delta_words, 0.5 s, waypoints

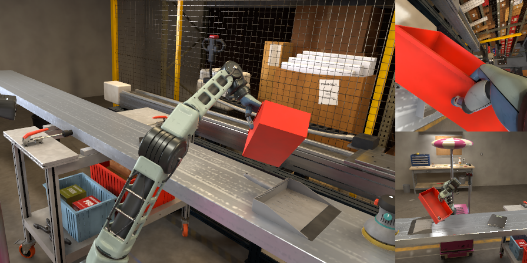R 231 328 1072, 0 85 -53, 100 2 4, 0, tips 13 29 104, 17 39 105, 4 39 103, -11 38 102, -23 40 91. Camera 1583, 2 32 95, 100 -6 0

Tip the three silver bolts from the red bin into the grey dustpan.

R right 68 up 24 near 56 tipnear 18 ccw 12 tipleft 6t502533483i497476485m501493496r502495497l501498499
